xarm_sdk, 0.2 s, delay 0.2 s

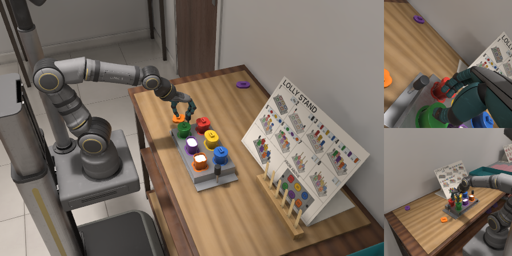R 384 12 140, 2 0 -100, 99 -10 2, 28, tips 13 19 104, 20 60 105, 6 60 105. Base. Camera 49 -1014 1046, 25 70 -67, 94 -34 0
arm.set_servo_cartesian([384.2, 11.9, 139.6, 179.1, 0.0, 84.0])
arm.set_gripper_position(299)
arm.move_thumb(12.8, 19.0, 104.0)
arm.move_index(20.2, 59.9, 105.4)
arm.move_middle(5.8, 60.0, 104.8)
base.move(0.0, 0.0, 0.0)

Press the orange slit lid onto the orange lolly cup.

arm.set_servo_cartesian([400.7, 111.1, 100.0, 179.9, 0.1, 66.5])
arm.move_thumb(12.9, 18.7, 104.1)
arm.move_index(20.1, 60.0, 105.4)
arm.move_middle(5.7, 59.3, 104.8)
base.move(0.0, -0.2, 0.0)
